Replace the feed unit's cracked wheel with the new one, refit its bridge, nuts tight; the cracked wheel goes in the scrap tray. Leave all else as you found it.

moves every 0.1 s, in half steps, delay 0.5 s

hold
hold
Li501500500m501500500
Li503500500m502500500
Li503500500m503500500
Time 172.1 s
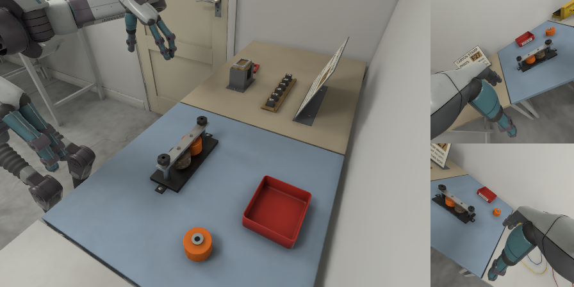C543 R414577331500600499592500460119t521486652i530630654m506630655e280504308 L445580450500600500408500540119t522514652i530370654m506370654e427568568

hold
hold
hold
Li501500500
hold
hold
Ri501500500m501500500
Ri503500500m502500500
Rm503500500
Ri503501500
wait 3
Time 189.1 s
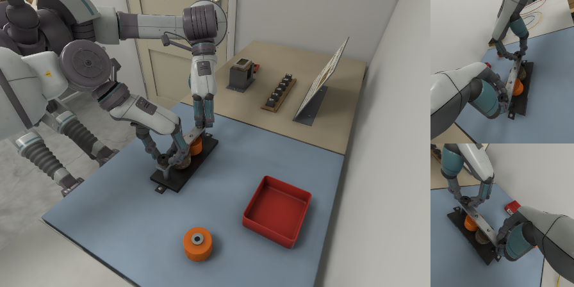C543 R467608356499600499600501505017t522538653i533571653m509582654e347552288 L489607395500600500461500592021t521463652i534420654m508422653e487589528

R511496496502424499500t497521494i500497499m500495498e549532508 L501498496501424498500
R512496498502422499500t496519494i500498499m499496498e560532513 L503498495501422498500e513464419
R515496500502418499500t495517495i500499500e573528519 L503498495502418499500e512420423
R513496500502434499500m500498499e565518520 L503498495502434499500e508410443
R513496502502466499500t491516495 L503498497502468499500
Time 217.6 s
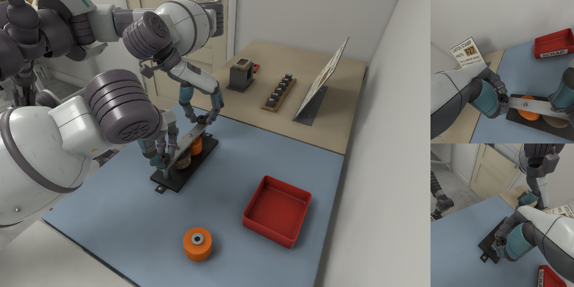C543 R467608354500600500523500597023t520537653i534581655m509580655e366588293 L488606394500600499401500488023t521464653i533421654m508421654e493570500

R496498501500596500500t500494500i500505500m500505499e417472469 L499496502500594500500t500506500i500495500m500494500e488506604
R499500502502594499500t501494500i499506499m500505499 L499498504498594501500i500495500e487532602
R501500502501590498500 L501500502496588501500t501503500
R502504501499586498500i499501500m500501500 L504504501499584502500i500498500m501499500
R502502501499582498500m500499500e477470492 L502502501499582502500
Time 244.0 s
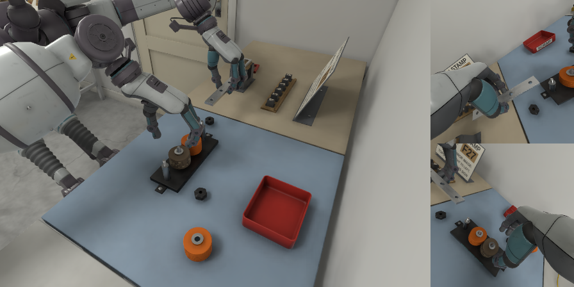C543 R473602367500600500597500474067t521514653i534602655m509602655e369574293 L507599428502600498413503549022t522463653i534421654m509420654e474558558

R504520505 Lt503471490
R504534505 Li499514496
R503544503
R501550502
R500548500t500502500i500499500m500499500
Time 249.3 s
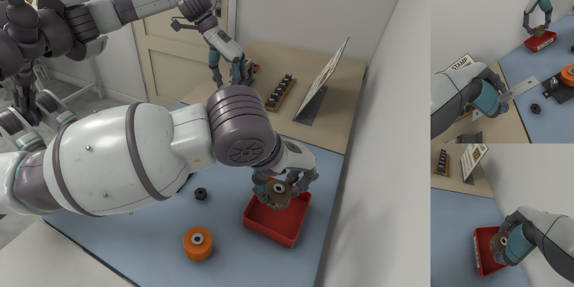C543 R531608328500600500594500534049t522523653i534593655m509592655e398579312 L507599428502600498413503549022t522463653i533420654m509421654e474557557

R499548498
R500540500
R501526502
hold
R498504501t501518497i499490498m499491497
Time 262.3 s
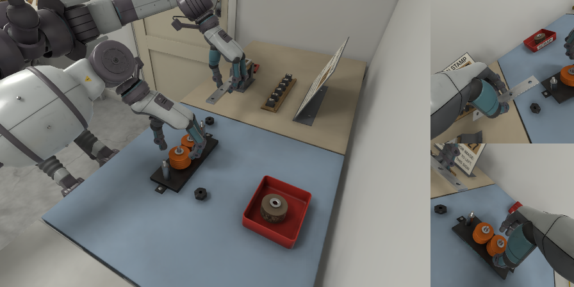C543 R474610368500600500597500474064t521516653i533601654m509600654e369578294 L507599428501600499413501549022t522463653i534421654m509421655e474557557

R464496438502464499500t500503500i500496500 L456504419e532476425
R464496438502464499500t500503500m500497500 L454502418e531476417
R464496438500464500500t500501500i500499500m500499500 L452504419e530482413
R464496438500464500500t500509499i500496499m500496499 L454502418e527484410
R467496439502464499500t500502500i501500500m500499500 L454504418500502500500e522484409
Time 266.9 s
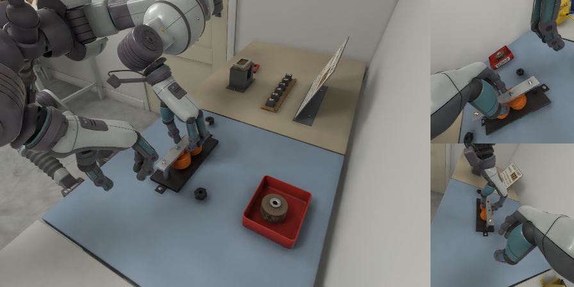C543 R452597330500600500587500550044t522526654i534590655m509590655e329579284 L477612375501600499414502550027t521466653i534419654m509419654e491552499

R513502502 Li500503500m500502500
R523504506 L502490499502500501500t500503500i500500501m500500501
R534506508 L502476499i500498500m500499500
R545506511 L502458508m500499500
R555506515 L508444525500498500500e492468530
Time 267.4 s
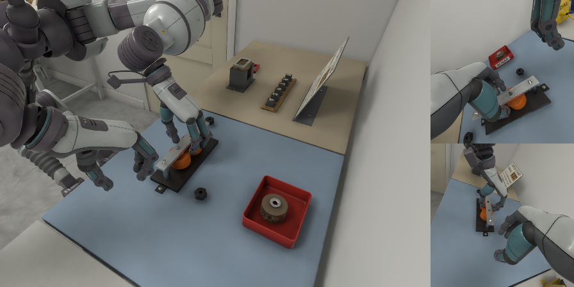C543 R452597330500600500587500550044t522526654i534590655m509590655e330579284 L477612375501600499414501550042t521472653i534410654m509410654e491552499

R562506517 L516450552500494500500
R564506518e560496511 L524474578500490500500
R566508517 L529494594501488502500
R568508517 L530500598501488502500e486510598
R563512514 L529500596500490500500e480506598
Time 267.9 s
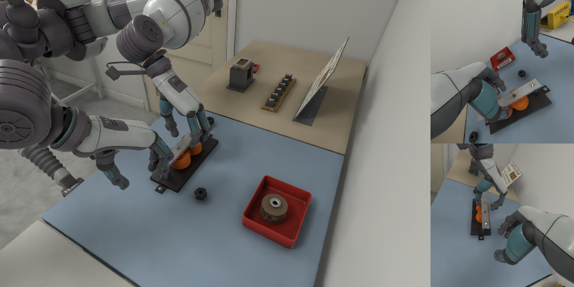C543 R464599333500600500587500550044t522526654i533590655m509590655e340580285 L479602378500600500413500549044t521474653i534409654m509410654e490548502

R554522513 L529498596500490500500
R541532510 L528504592502488499500
R530542508 L527518588502488499500
R518546503 L521536569502492501500e478522565
R506546500 L511554543502496501500
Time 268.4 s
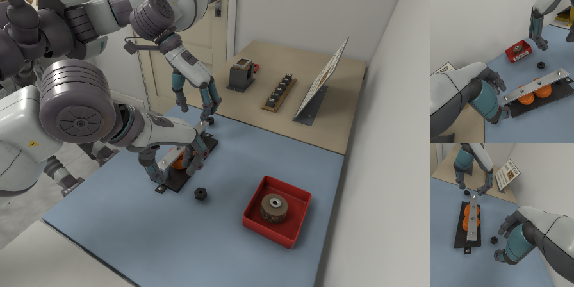C543 R480601337500600500587500550044t522526654i533590655m509590655e357580289 L485601401500600500409500541044t521475653i534409654m509410654e486549526

R499536498 L503558518500498500500
R499528498 L501550504
R502518499 L502532499
L500514500
hold
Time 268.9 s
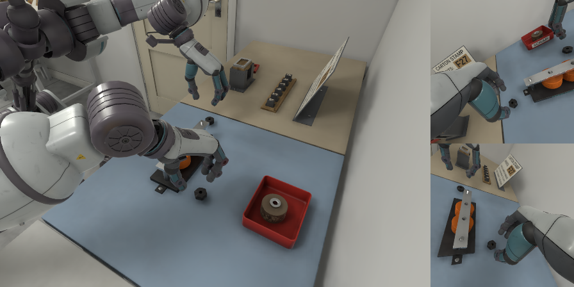C543 R487612339500600500587500550044t522526654i533590655m509590655e362585291 L491607421500600500406500534045t521475653i534409654m509410654e480555545

R498498501
hold
hold
R503508503t500501500i500499500 L505506494t500499500i500501500m500501500
R505514509e502500501 L507514488t500497500
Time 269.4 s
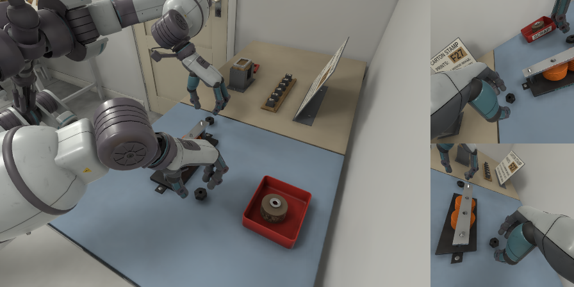C543 R487616338500600500587500550044t522526654i533590655m509590655e361587291 L492615421500600500406500533045t521475653i534409654m509410654e480559546

R506522513e502502501 L508522485t501493499i499503500m500503499
R504526513 L508526485t500500501i500499500m500501500
R503528510 L507528489i500500501
R501526504 L505526494t500503501m500499501e503502489
R501524502 L501524498t500501500i500501500e502504493
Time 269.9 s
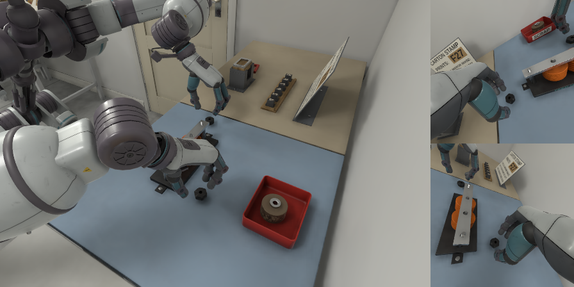C543 R488617339500600500587500550043t522526654i533589655m509590655e362588291 L492616420500600500406500533043t521474653i534410654m509410654e481560545

R500518500 L499518498e501506498
R500512500 L498512501
hold
hold
Rt500503500i500497500m500498500 L500500500t500497500i500502500m500502500
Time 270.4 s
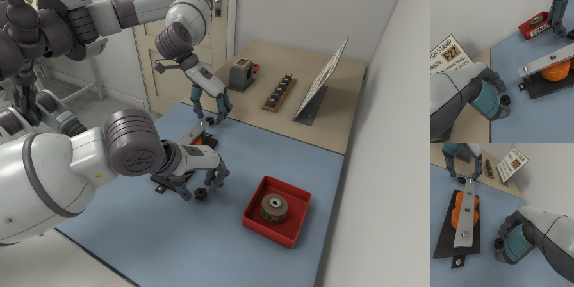C543 R488624341500600500587500550042t522527654i533589655m509590655e362590292 L494623418500600500406500533042t521473654i534411655m509411655e483561542

Rt500506500i500494500m500495500 Lt500494500i500505500m500506500
Rt500509500i500491500m500491500 Lt500491500i500508500m500509500
Rt500510500i500494500m500490500 Lt500489500i500510500
Rt500505500i500494500m500495500 Lt500495500i500505500m500506500
Rt500501499i500498499m500499499 Lt500500499i500501500m500502500
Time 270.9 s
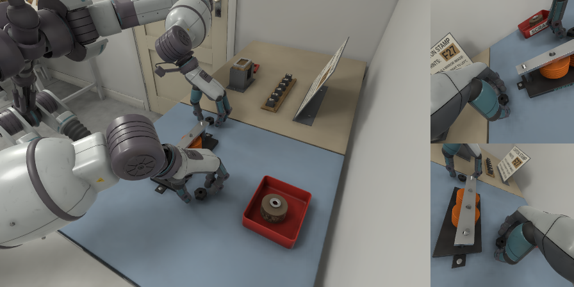C543 R488626341500600500587500550039t522528654i533587655m509589655e362591292 L494624418500600500406500533040t521472653i534412655m509412655e483562542

Rt500507497i500496498m500497498 Lt500493498i499503499m500504498
Rt501514496i499494498m500494498 Lt501486496i499506498m500506497
Rt501513497 Lt502481495i499508497m499508496
hold
Rm500494498 Li499508498m499509497
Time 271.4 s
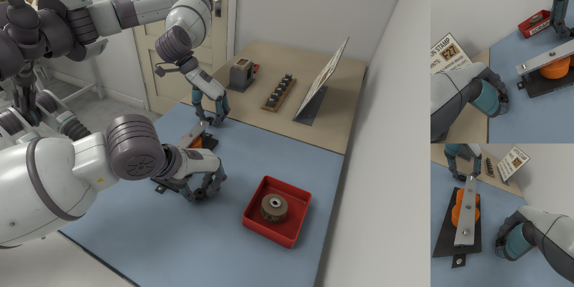C543 R488626341500600500587500550026t522534654i534580655m509581655e362591292 L494624418500600500406500533026t521466654i534420655m509419655e483562542

Lt501483495m500508497
hold
R500496500 L500498500
R500484500 L500486500
R500466500 L500470500
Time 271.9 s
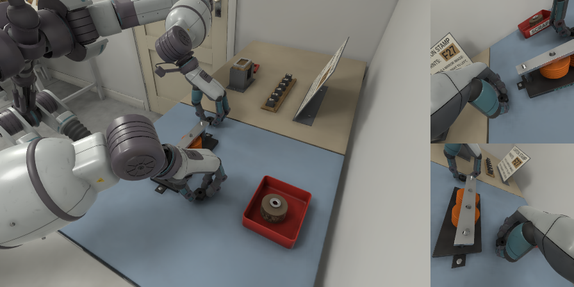C543 R488626341500600500587500550023t522536653i534580654m509581655e362591292 L494625418500600500406500533022t522463653i534420654m508421654e483562542

R498442501 L500446500
R496422501500498500500e508464500 L499426498502498499500
R484410509500482500500e508458500 L498414488502492499500
R468414518500462500500 L494414473500484500500
R446444529501438502500t502512497i499494498m499494497 L487438443500466500500e523448403
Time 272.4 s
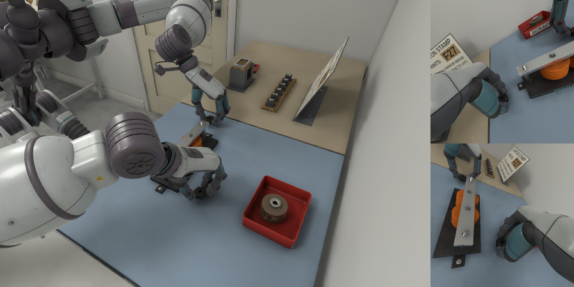C543 R488622341500600500587500550023t522536653i534580654m509581655e362590292 L494622418500600500406500533022t522463653i534420654m509420654e482561542

R430476538501418502500t502514496i499493498m499493497 L481464418502450499500e531448355
R428496539500412500500t502516496i499492498m499492497 L479488410502446499500t500484495e525456344
R436504536501420502500 L482502420502450499500e512456362
R452512529501444502500 L488512447501466498500e500456404
R472518519501468502500 L492516473501482498500e498476446
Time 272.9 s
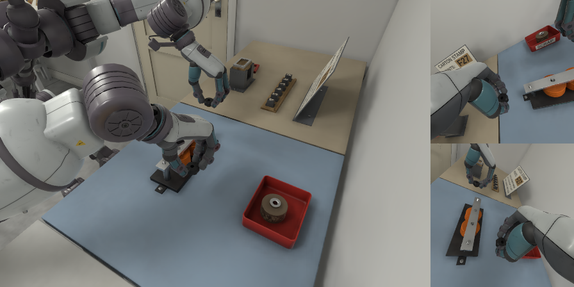C543 R481602346500600500571500571023t522536653i534580654m509580654e364582292 L492601412500600499402500520022t522463653i534420654m509420654e485550532

R486514510501484502500 L495512491500492500500e500494479
Rt502513497i499493498m500494498 Le500500494
Rt501510497i499494498m500495498
hold
Rt501511497 L500500500
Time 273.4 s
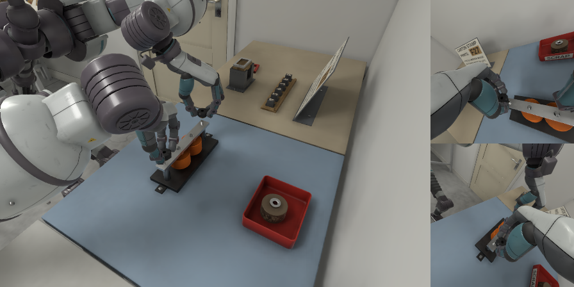C543 R467603353501600500519500598023t522537653i534579654m508580654e367586293 L488602395500600501401500483022t522463653i534420654m509420654e488540502

R500506500499500502500i499495499 L500504500
R501510502 L500510500
R501512502 L502512499
R500510500 L502510499t499484496i499509498
R500510500 L500510500
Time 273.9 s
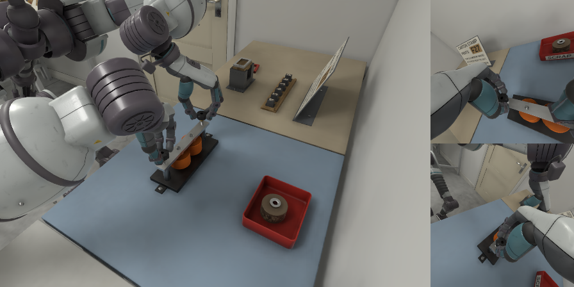C543 R467604354500600500516500599023t522536653i534579654m508580654e368586294 L488602394500600500402500482022t522463653i534420654m509420654e488540501

R500510500 L498510501
hold
Rt502512497i499494498
Rt502514497i499493498m500494498
Rt502515496i499492498m500493498
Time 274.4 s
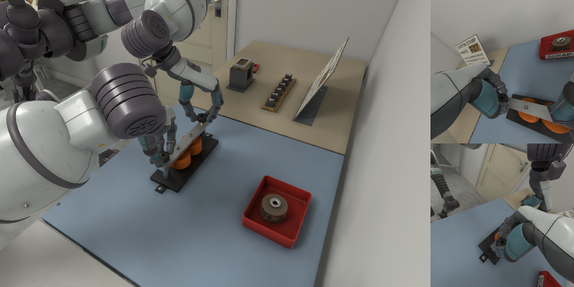C543 R467607354499600500516500599023t522536653i534579654m508580654e368588294 L488605394500600500402500482022t521464653i534421655m509420654e488542501

R499502498500508500500t502516496 L500500500500506500500
R499502498500540500500 L501500502500540500500
R500500500500576500500m500492497e431488473 L501500502500576500500e497514585
R500500500500592500500i498491497 L501498504498592501500
R500502500499594498500 L501500502498592501500e489528602
R500502500499590498500 L502500501499590502500
R500502500499588498500 L502500501499588502500e486528577
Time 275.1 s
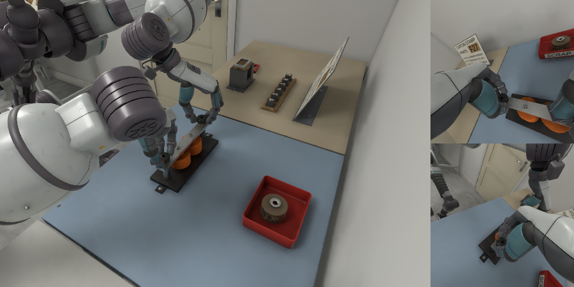C543 R467607354499600500528500596022t522537653i534580654m509580654e365588293 L488606394500600501400500494022t521464653i534422655m509421654e488543504

R502502499500582500500e486490496 L502500501499582502500e484516564
R502502499499578498500 L502500501496578501500
R502504499499576498500 L502500499497576503500
R502504499499574498500e515494502 L502500499499574502500e500526515
R502504499498572501500 L502502499499572502500
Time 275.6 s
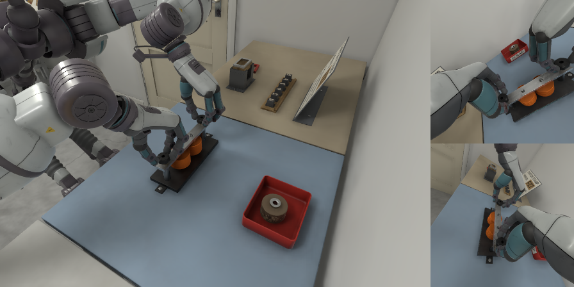C543 R467607354499600500586501551022t522537653i534579654m509580654e350582287 L488606394500600502423499564022t521463653i534421655m509420654e486549528

R502504499498572501500 L502500499499572502500
R502504499498574501500e567486521 L504500499501574502500
R502504499499576502500 L501502498501578502500e518530455
R502504499499582502500e583476533 L501500498501584502500
R502504501499588502500e580436536 L501500498501588502500
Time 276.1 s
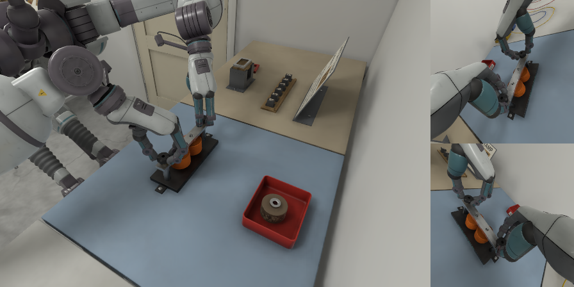C543 R467607355500600501598500481022t522537653i534579654m509580654e355580289 L488605395501600501484499599022t521463653i534421655m509420654e485556534

R502504499497564503500e557430529 L501500498501564502500
R500504500497528503500 L501500498502528501500
hold
L499500498502500499500
Rt503515496i498493499m500494499 Lt501485496m500507498
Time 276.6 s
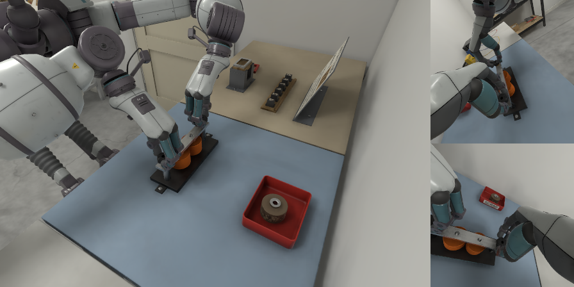C543 R467607355501600501561501421022t522536653i534579654m509579654e374573296 L489606395500600500554500584022t521463653i534421655m509420654e489564523

R500504500501506502500t501507498i499497499m500497499e503482503 L499500498500506500500t500493498i499503499m500503499
R499506498501516502500t500499500i500500499m500500499e509464508 L501500498500516500500t500501500i500499500m500500499
R499506498i500500499m500500499e506468506 L502500499500514500500m500499500
Ri500501500m500501500e499472502 L502500499502502499500i500499500m500499500
R498502501500472500500t501500500m500501501e467464487 L500500500502470499500t499500500m500499500
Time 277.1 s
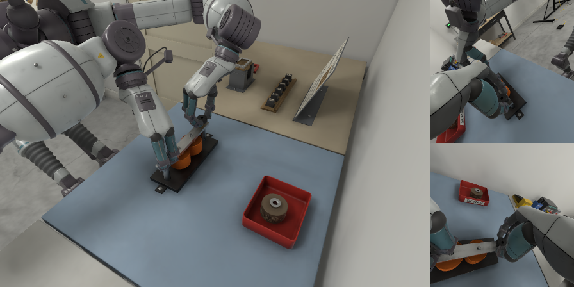C543 R467607355500600500543500410022t521536653i534578654m509579654e377568297 L489606395500600500570500571022t521464653i534421655m509421654e490565519

R498500501500434500500t500499500i500502501m500503501 L498500501499434498500t499502500i500498500m500498500
R496498499500414500500t500495499i500506500m500506500 L497500503499416498500t500505500i500494500m500494500e481476573
R497498497502414499500t499495499i500506500m500506500 L498498501498416499500t500507499i499492499m500494500
R497500497504420499500t500496500i500504500m500503500 L499500498498422499500t500504500i499495500m500496500e480462552
R499500498504424499500t500499501i500502501 L500502500498424499500t500501500i500499500
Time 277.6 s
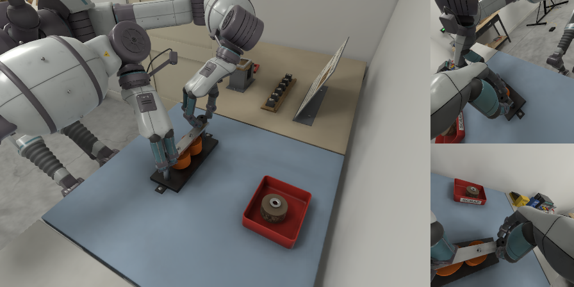C543 R467607355500600500538500408026t521534653i534580654m509580653e375559297 L489606394500600500573500568026t522466653i534419655m509419654e490565519

R500498500501426498500 L498498501498426499500i500501500
R499498498501426498500 L498498501498428499500
R499496498503426497500m500501501 L500500500499428498500e499486496
R501498498504424499500 L500500500499424498500e510518478
R501498498504422499500e484510496 L499502498499422498500e518544463
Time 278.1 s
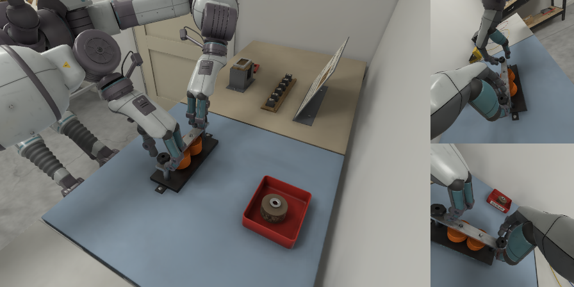C543 R467607354499600499590501457037t521528653i534586654m509587654e356564289 L489606394500600501510499600039t521472653i534412655m509413654e485556533

R503498497502422499500 L502502499499422498500e521540445
R501500498502420499500 L500502500502420499500
R501498498502418499500e543562510 L500498500501420498500
R501496498502414499500t500505500i500496500m500496500e562584519 L499498498501414498500t500497500i500503500m500503500
R501500498502406499500t500506500i500494500m500492500 L499500498504406499500t500493500i500506500m500507500
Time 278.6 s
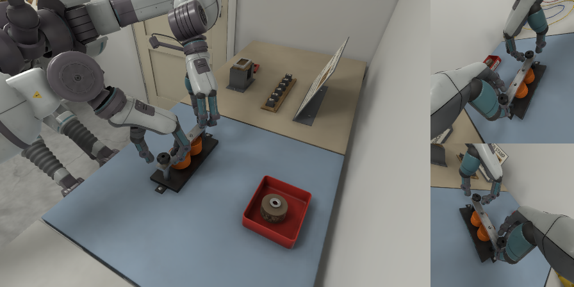C543 R466607354499600499595501531038t521529654i534587655m509587655e347569286 L488606394500600500438500579038t521471653i534413654m509413654e486557531

R502500499502410499500t500506500i500494500m500494500 L499500498503412497500t500490500i500509500m500509500e510480396
R502500499502438501500t500505500i500494500m500499500 L499500498503440497500t500498500i500501500m500501500e503474428
R500498500501468502500t500505500i500499500 L500498500504468499500t501494498i500502499m500502499
R498494501498490501500t500502499i499497499m500497499 Lt502487497i499504499m500504498
R498502501498516501500t501507498i499494498m500494498 L499504502502516499500t502482495i499507498m500507497
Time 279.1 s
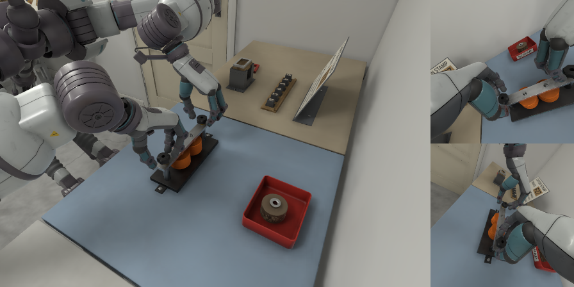C543 R466607354500600499545501589031t521532654i534583655m509584655e358583290 L488606395499600499401499512032t521468653i534416654m509416654e490556511

R501502502501558502500t502514496i499491498m500491497 L500502500500558500500t501485496i499507498e496504562
R500500500501588502500t502517495i499490497m500490496 L501500502500586500500t501484496i499508498m500507498
R500500500500592500500t502517495m500491497 L501500502500592500500e489518602
R500500500499588498500 L502502501498588501500
R500500500499586498500 L502502499498586501500
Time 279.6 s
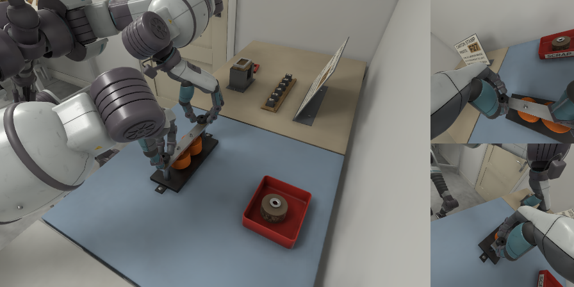C543 R467607354500600500519500598025t521536653i534581655m509582655e365584292 L488606394500600500401500484023t521463653i534419654m509420654e491553502

R500502500501584498500 L502502499499584502500e486528571
R502502499501582498500 L502502499497584503500
R500502500499582498500e506480500 L502502499497582503500
R502502501498580501500 L502502499499580502500e494522529
R502502499498578501500 L502502499499578502500
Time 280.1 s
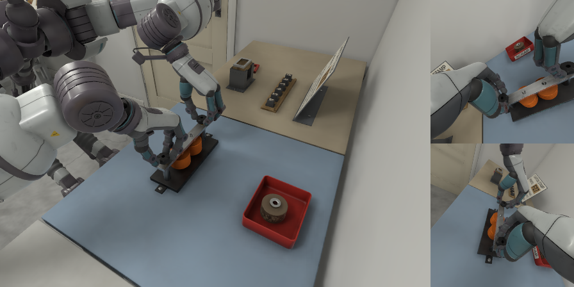C543 R467607354498600499581502559022t521538653i534579654m509580654e350579287 L488606395501600501417500555022t522463653i534420654m509421654e488558525

R502502499498576501500 L501502498499578502500
R502504499498576501500e565482522 L501502498499578502500
R502504499498578501500 L501502498501578502500e514538458
R502504499498584501500 L501502498501584502500
R502504499499590502500e594490540 L501502498501590502500
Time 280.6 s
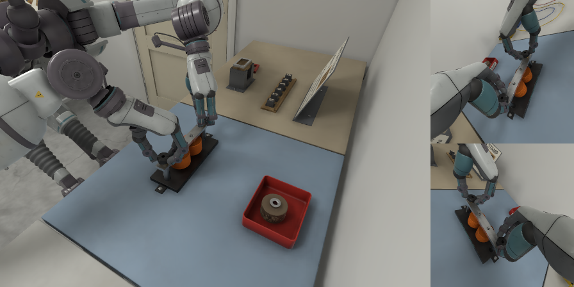C543 R467607355499600500599501487022t521537653i534579654m509580654e353574288 L489605395501600501478499598022t521463653i534420654m509420654e486564534

R502504499499576502500t501509498i499496499m500496499e581484540 L501502498501578502500t500492498i499504499m500504499
R502504499497550503500t500501500i500501500m500500501e550468526 L499502498502550501500t499500500i500501500m500501500
R500502500499524502500t501500500m500501500e524462516 L499502498502524499500t500501500i500499500m500499500
Rt501500500m500501500e504466505 L499502498502506499500
R500504500501476502500i500501500m500501499e474464491 L499502498502478499500t500500499i500499500m500498500
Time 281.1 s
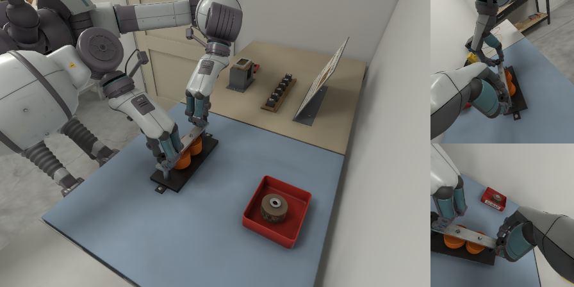C543 R467607355501600501563500423022t521537653i534579654m509580654e372570295 L489606395501600499551500586022t521463653i534420654m509421654e490574522

R499504498501438502500t500499500i500502500m500501500 L500502500502438499500t500501500i500498500m500498500
R498500499500414500500t500496500i500505500m500505500 L499500502502414499500t500504500i500495500m500495500e484476576
R496498499501410498500t500494499i500506500m500506500 L496498501499412498500t500506500i500494500m500495500
R497498497501414498500 L498496501498416499500t500505500
R499498496502418499500t500498500i499502500m500502500 L498498501498418499500t500502500i500499500e485470546
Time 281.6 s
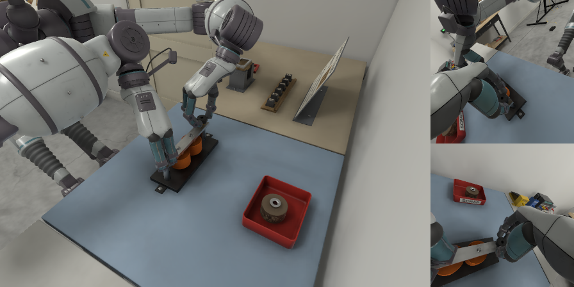C543 R467607355500600500538500407025t521535653i534580654m509581655e376562298 L489606394500600500574500567026t522466653i534419654m509420654e491574517

R500498500504420499500i499501500 L501500502498420499500
R500498500504422499500 L500500500498422499500
R499498498503422497500e455516489 L498500501499422498500
R499500498503420497500 L499498498499420498500e506484479
R501498496504418499500 L499498498499420498500
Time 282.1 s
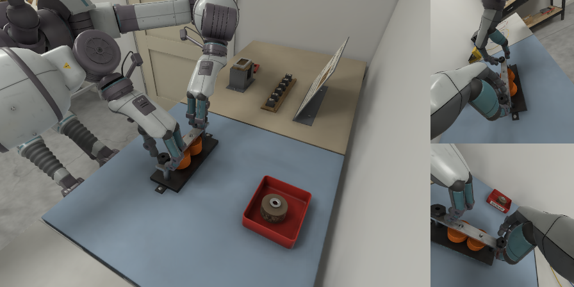C543 R467607354499600499593501464038t522528653i534586654m509587654e356566289 L489606394500600501501499600038t521471653i534412654m509414654e487567532

R501500498504418499500 L500500500501420498500
R504496499502420499500 L502498499501420498500e513470433
R502498499502418499500t500502500m500499500e546562513 L500498500501418498500t500498500i500501500m500501500
R501496498502410499500t500505500i500496500m500495500e570578523 L498498501501410498500t500495500i500504500m500504500
R499504498502404501500t500508500i500493500m500492500 L499500498503402497500t500492500i500508500m500508500
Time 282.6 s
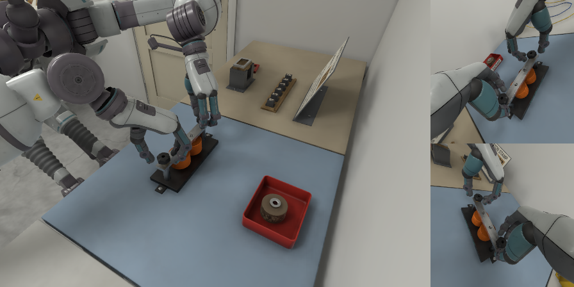C543 R466608354499600499596501529038t522529653i533587654m509587654e347571286 L488606395499600500440500580037t521471653i534413654m509414654e487563529

R504500499502422499500t500505500i500490500m500495500 L501498498503422497500t500495500i500509500m500504500e505470408
R502500499500450500500t500504500i500496500m500501500 L499498498503452497500t500496500i500505500m500504500
R498496501499478502500t500504500i500501500 L499496502t500499500i500499500m500501500
R498498501499496502500t500501500 Lt501492498i499501499m500503499
R500500500500532500500t500503499i499496499m500496499 L500498500502532499500t502486496i499506498m500505498e497494530
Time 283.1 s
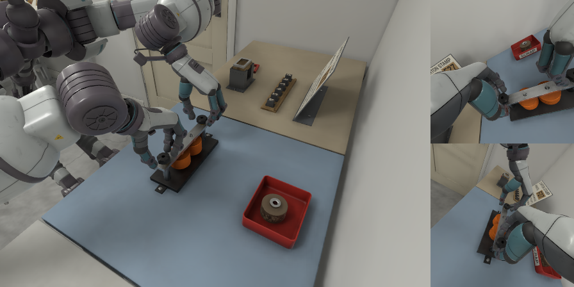C543 R466607354500600499547500588032t522532653i534585654m509584654e360585291 L488606395499600499401499513032t521468653i534416654m509416654e491557508

R501500502500572500500t500507498i499493499m499493499 L500500500501572502500t502485496i499508498m500506498
R497498503500592500500t501509497i499492498m499493498 L501498502500592500500t502485496i499507498m500506498e491514599
R499500502500594500500t501511497i499492498 L502498501498592501500t502485496
R500500500501590498500t502514496i499492498m500494498e442472482 L502498499498590501500t501483496i498509498m499508498e485524593
R500500500501586498500t503516496i499492498m500494498 L502498499496586501500
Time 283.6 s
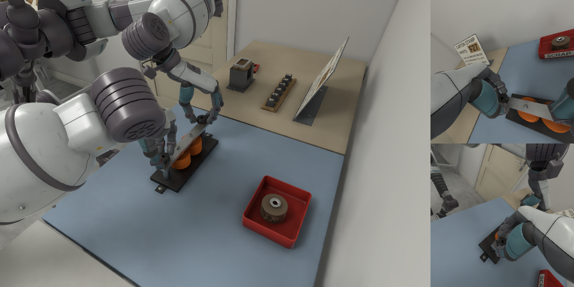C543 R467608354499600500526500596026t522536653i534582655m509583654e364585292 L488606394500600500400500492023t521464653i534420654m509421654e491554504

R500500500499584498500t502517495i499491498m500494498 L501498502497584503500t501483495i499508498
R501500502500582500500 L502500501499584502500e488526550
R501500502499580498500 L502500499499582502500
R500502500499578498500 L502500499499578502500
R502502499498578501500e546482513 L502500499499578502500e504524501
